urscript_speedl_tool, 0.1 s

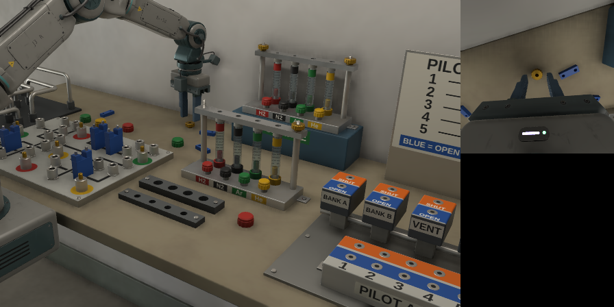R -100 480 1358, 0 100 0, 73 0 -68, 39. Base. Camera 1369, 1 40 92, 100 -3 0

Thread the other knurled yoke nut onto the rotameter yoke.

speedl(in_tool([0.001, -0.002, 0.033, 0.00, 0.00, 0.00]), a=5)
rq_move(163)
set_base([0.000, 0.000, 0.00])
